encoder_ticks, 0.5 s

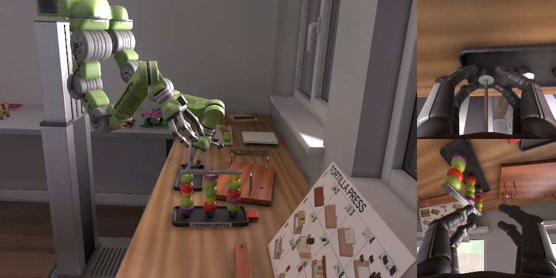R joints 38 -22 59 98 151 123 31, 475 -430 246, 59 -16 -79, 26 97 0, 44, tips 18 -30 147, 18 30 147, -18 30 146, -18 -30 147. L joints -35 37 18 32 143 131 -107, 457 -124 35, -34 3 -94, -9 -100 1, 28, tips 18 22 146, 18 -22 147, -18 -22 147, -18 22 147. Torso joints 736. Base. Camera 537 -1549 585, -1 96 -29, 100 2 2
2481,1800,2722,3162,3771,3448,2403,44,18,-30,147,18,30,147,-18,30,146,-18,-30,147,1646,2473,2256,2407,3671,3540,833,28,18,22,146,18,-22,147,-18,-22,147,-18,22,147,736,0,0,2048

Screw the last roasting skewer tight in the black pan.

2482,1800,2721,3161,3772,3448,2403,44,18,-30,147,18,30,147,-18,30,146,-18,-30,147,1704,2248,2299,2732,3814,3493,1490,28,18,22,146,18,-22,147,-18,-22,146,-18,22,147,736,0,0,2048
